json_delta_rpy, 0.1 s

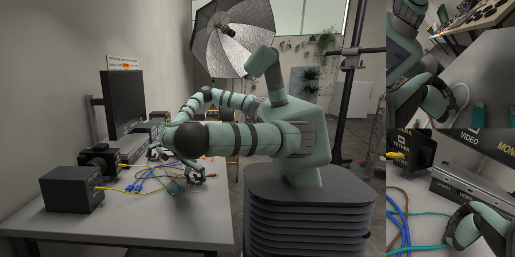R 644 -68 -2, 6 34 -94, 98 -17 0, 0, tips 15 34 90, 16 46 91, 6 36 61. L 418 141 6, 1 13 -99, 100 -8 0, 0, tips 15 -32 91, 15 -47 92, 5 -36 63. Base. Camera 341 824 423, 11 -96 -27, -99 -11 -2

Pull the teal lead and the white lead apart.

{"right": {"grip": 0.01}, "left": {"position": {"x": 0.5, "y": -0.2, "z": -2.1}, "grip": 0.01}}
